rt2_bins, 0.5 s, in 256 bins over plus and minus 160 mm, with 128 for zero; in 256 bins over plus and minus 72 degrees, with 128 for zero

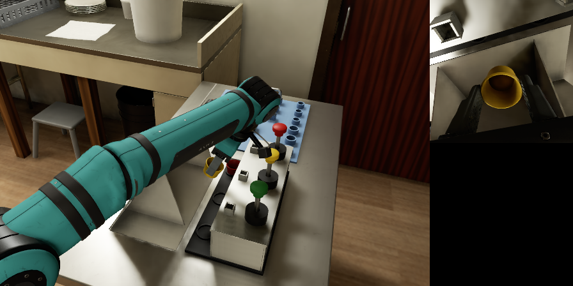R 695 -183 170, 2 39 -92, -100 7 1, 48. Base. Camera 9 -382 748, 78 23 -58, 31 -95 3

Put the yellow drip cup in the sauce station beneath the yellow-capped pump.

0 150 121 69 99 130 123 157 128 128 128
